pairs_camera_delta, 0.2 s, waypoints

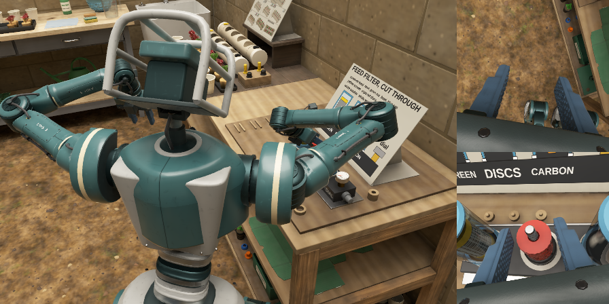R 301 -39 1298, 68 29 67, 52 46 -72, 46. L -284 -107 1264, 11 60 80, 98 9 -20, 51. Base. Camera 834, -4 -83 -55

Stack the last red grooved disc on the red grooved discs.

R: position x=+0 y=-1 z=+0 rotation rx=-0.5 ry=-0.6 rz=+0.0 grip=+4 | L: position x=+0 y=+0 z=+0 rotation rx=+0.5 ry=-0.2 rz=-0.2 | base forward=+0 left=+0 turn_left=+0.0
